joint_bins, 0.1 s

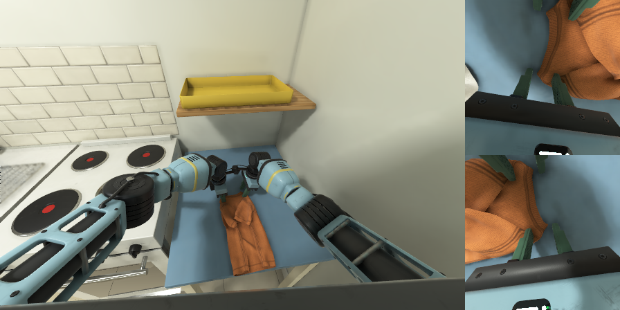R joints 61 0 -36 38 44 -80 -81, 570 -81 818, -2 28 -96, 99 17 3, 37. L joints 79 -1 -102 41 89 -63 -38, 548 21 817, 3 -10 -99, -99 -16 -1, 37. Torso joints 514. Base. Head -3 40. Camera 101 -4 1448, 76 -4 -64, -5 -100 0

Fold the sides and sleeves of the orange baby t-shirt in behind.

128 129 128 129 128 126 130 85 127 124 129 121 129 126 123 86 128 128 128 128 128 128
